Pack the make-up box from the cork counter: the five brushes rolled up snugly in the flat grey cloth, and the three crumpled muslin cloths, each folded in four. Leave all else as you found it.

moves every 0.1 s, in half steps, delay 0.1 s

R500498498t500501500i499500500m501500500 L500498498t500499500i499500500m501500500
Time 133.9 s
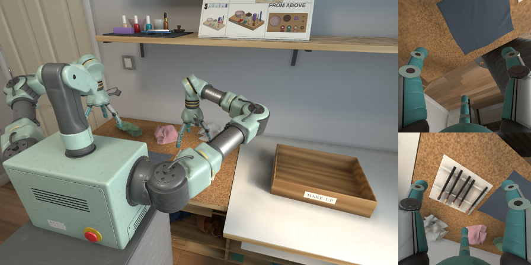C528 R499617461500600500403500525142t500418647i571541647m429541647e552574417 L402601465500600500597500475142t500582647i571459647m429459647e336563453

R494500502t500509500i492496500m508496500 L496500500500494500500t500491500i492505500m508505500
R483502511t500512500i490494500m510494500 L490504503500484500500t500488500i490506500m510506500
R475506516t500511500i491494500m509494500 L483508507500476500500t500489500i490506500m510506500
R472506520t500508499i491495499m509495499 L479510508500472500500t500492500i491505500m509505500
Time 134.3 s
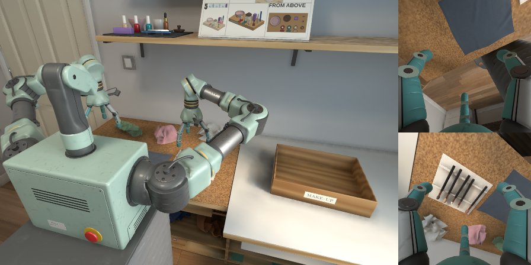C528 R498618462500600500403500525127t500428647i562536647m438536647e551574417 L402602466500600500598500480127t500572647i562464647m438464647e336564453

R472508520t500506500i491495500m509495500 L479510510500472500500t500494500i490506500m510506500
R472508520t500505500i491495500m509495500 L481510509500472500500t500495500i490505500m510505500
R475510518t500506500i490494500m510494500 L481510509500472500500t500495500i490505500m509505500
R475510518t500507500i490494500m510494500 L481510509500470500500t500493500i490506500m510506500
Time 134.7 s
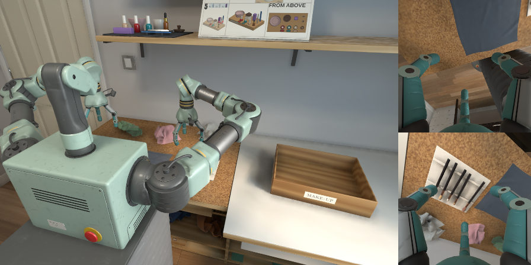C528 R493620466500600500403500525105t500437647i551530647m449530647e546574422 L398604468500600500600500497104t500563647i551471647m449471647e333566452

R477510516t500508500i490494500m510494500 L481510511502470500500t500492500i490506500m510506500
R477510516t500508500i490494500m510494500 L481508509502472500500t500492500i490506500m510506500
R479512514t500508500i490494500m510494500 L479508508500472500500t500492500i490506500m510506500
R479512514t500508500i490494500m510494500 L481510509500472500500t500492500i490506500m510506500
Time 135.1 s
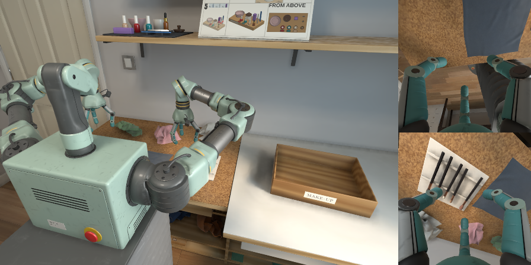C528 R488622470500600500403500525077t500448647i538522647m462522647e541576426 L394607470500600500599500517077t500553647i537478647m462478647e330568450

R481512515t500509500i489494500m511494500 L481510509500472500500t500492500i489506500m511506500
R481512513t500512500i489494500m511494500 L481510509500472500500t500489500i490506500m510506500
R483514511t500512500i489494500m511494500 L481508509500472500500t500488500i495503500m505503500
R483516511t500512500i495497500m505497500 L481510509500472502500t500487500i496502500m504502500
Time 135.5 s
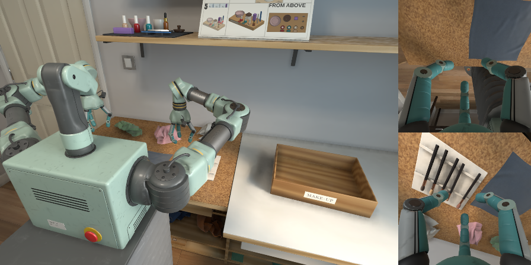C528 R485624473500600500403500525052t500459647i526515647m474515647e539577428 L391609472501600500595499531053t500542647i527484647m473484647e328570449

R485516509t500512500i496497500m504497500 L481510509500472502500i499501499m501501499
R487516509t500506500i498499499m502499499 L481510509500472500500t500493498i489506496m511506496
R489514507t500507497i489493495m511493495 L481510509500470500500t500496500i499501500m501501500
R489514507t500504500i499500500m501500500 L481508509502470500500t500494498i494504498m506504498
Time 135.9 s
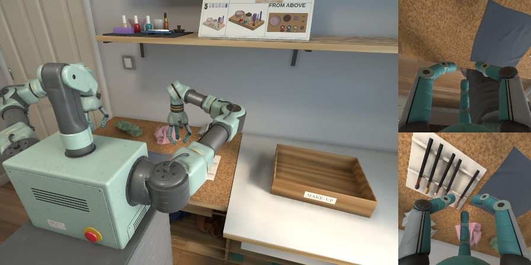C528 R482628475500600500403500525032t500472646i519511646m481511646e535580430 L387611474500600499587500549035t500530646i520488645m480488645e325573448

R492516505t500506499i494497498m506497498 L481508511502470500500t500488496i489507495m512507495
R492518505t500511496i488493494m512493494 L481508509500472500500t500500501i504498501m497498501
R494518504t500501500i500499500m500499500 L483510509500472500500t500504502
R496516502t500497502i508504503m492504503 L483510509500472500500
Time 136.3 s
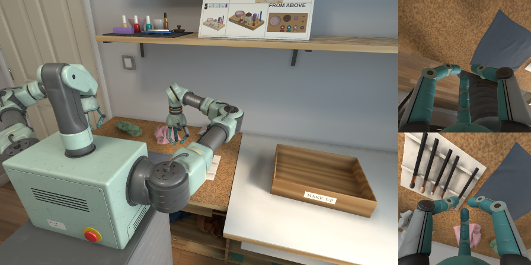C528 R480631476500600500403500525013t500481644i511506642m489506642e534581431 L384613476500600500578500562027t500524645i518490644m483490644e323574447

R498516502 L481510509500472500500
R498516500 L481508509500472500500
R498518500 L481508509500472500500
R498520498 L481510511502472502500
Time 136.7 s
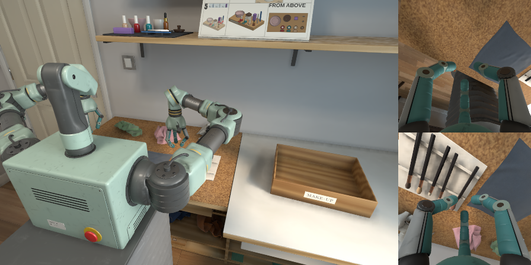C528 R480634477500600500403500525031t500476646i520511646m480511646e533583432 L380615478501600500567500575039t500528647i524486646m476486646e321576445

R498522498 L481510511502472502500
R498522500 L481510509500472500500
R500524500 L481508509500470500500
R500524500 L481508509500470500500
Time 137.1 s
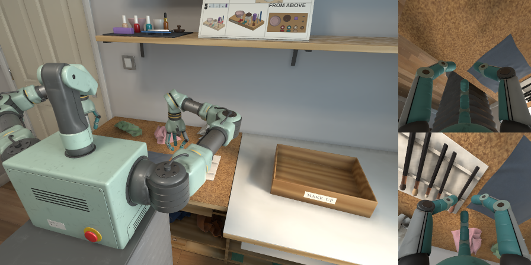C528 R479638477500600500403500525032t500476647i521512646m479512646e533586432 L377617480500600500553500585039t500528647i524486646m476486646e320578444

R500526498 L483508509500472500500
R500526498 L483510509500472500500
R500526498 L481510509500472500500
R500526498 L481510509500472500500
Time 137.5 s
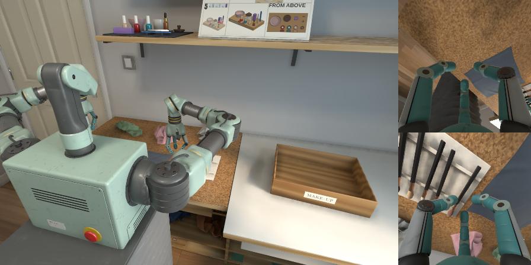C528 R479643477500600500403500525032t500476647i521512646m479512646e533590432 L373619482500600500537500593039t500528647i524486646m476486646e318580443

R502520498 L485506507502478500500
R502512496
hold
hold
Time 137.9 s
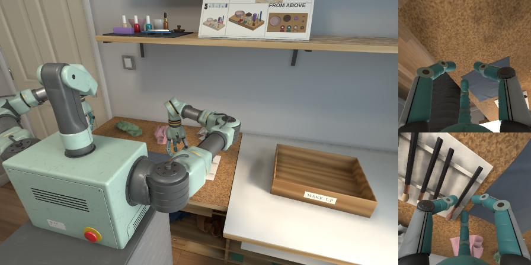C528 R479647477500600500403500525032t500476647i521512646m479512646e533592432 L371621484500600500526500597039t500528647i524486646m476486646e317581442

hold
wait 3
R502494496 L502494494
hold
hold
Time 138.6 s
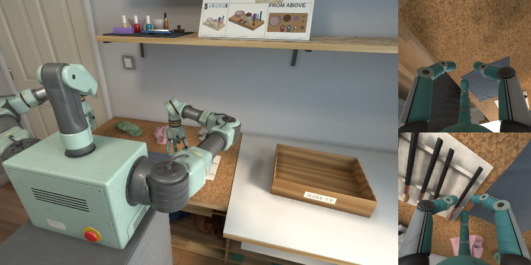C528 R479647477500600500403500525032t500476647i521512646m479512646e533592432 L371621483500600500526500597039t500528647i524486646m476486646e317581442

hold
hold
R500518498
R498536496
R498548496
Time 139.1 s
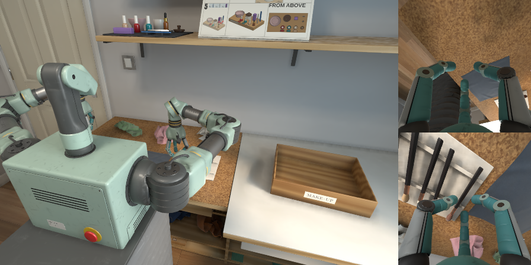C528 R479649477500600500403500525032t500476647i521512646m479512646e533594432 L371620483500600500526500597039t500528647i524486646m476486646e317581442

R498542496
R500530496
R500520496
hold
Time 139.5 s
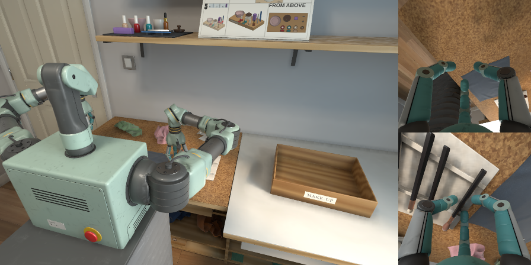C528 R479656477500600500403500525032t500476647i521512646m479512646e533598432 L371620483500600500526500597039t500528647i524486646m476486646e317581442

hold
hold
Rt500504500i497499500m503499500
Rt500505500i496498500m504498500
Rt500505500m504498500
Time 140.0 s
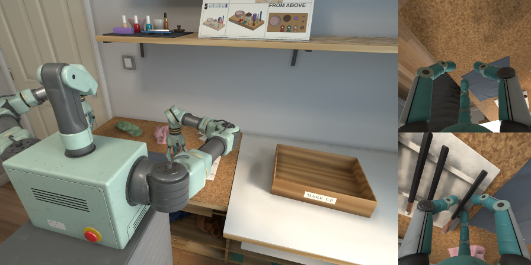C528 R479657477500600500403500525031t500477647i520511646m480511646e533599432 L371620483500600500526500597039t500528647i524486646m476486646e317581442

Rt500505500i496498500m504498500
Rt500505500i496498500m504498500
Rt500505500i496498500m504498500
Rt500503500i496498500m504498500
